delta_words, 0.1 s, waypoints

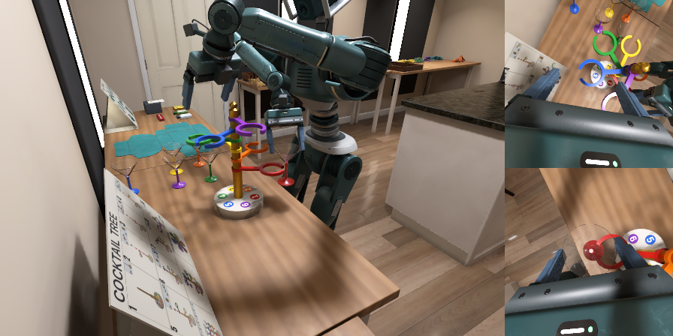R 100 349 810, 9 87 -49, -98 -1 -20, 86. L -116 162 693, -33 87 37, 76 0 65, 100. Base. Camera 566, -1 46 89, 100 2 0

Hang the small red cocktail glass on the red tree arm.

R left 17 down 1 away 1 tipaway 0 close 5 L right 0 B500500500
